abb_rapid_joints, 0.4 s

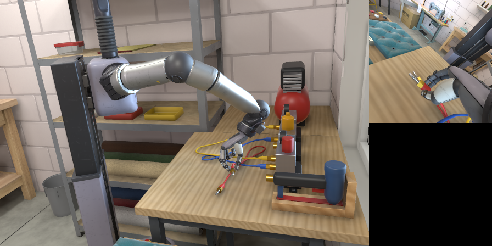R joints 114 48 24 76 127 89 31, 398 -385 77, -5 -28 -96, -94 33 -5, 11, tips 12 29 104, 20 52 105, 6 53 105, -8 36 47. Torso joints 805. Base. Camera 118 -1261 558, 15 93 -33, 98 -19 -10
MoveAbsJ [114.3,47.6,24.2,75.7,126.7,89.1,30.6], vmax, fine, tool0;
g_MoveTo 11.0;
Set_thumb [12.3,28.9,103.9];
Set_index [19.9,52.3,105.3];
Set_middle [5.6,52.8,105.1];
Set_ring [-8.2,35.7,46.9];
Set_torso [805.4];
Set_base [0.0,0.0,0.0];

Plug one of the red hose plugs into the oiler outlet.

MoveAbsJ [121.3,45.5,23.6,90.1,116.6,85.9,25.6], vmax, fine, tool0;
g_MoveTo 0.0;
Set_thumb [13.3,42.9,98.9];
Set_index [18.9,44.3,102.3];
Set_middle [4.6,44.9,101.1];
Set_ring [-8.2,35.7,46.8];
